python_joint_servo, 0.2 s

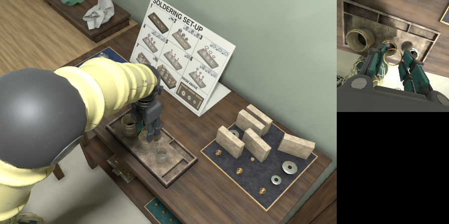R joints 158 24 8 120 -36 -46 35, 622 -294 136, 0 1 -100, -17 -98 -1, 41. Torso joints 506. Camera 199 -687 977, 49 36 -79, 60 -80 0
arm.servo_j([2.757, 0.426, 0.133, 2.086, -0.634, -0.798, 0.613])
arm.gripper.move(0.041)
torso.move(0.506)

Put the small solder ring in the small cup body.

arm.servo_j([2.777, 0.472, 0.074, 2.083, -0.671, -0.808, 0.573])
arm.gripper.move(0.038)
torso.move(0.504)
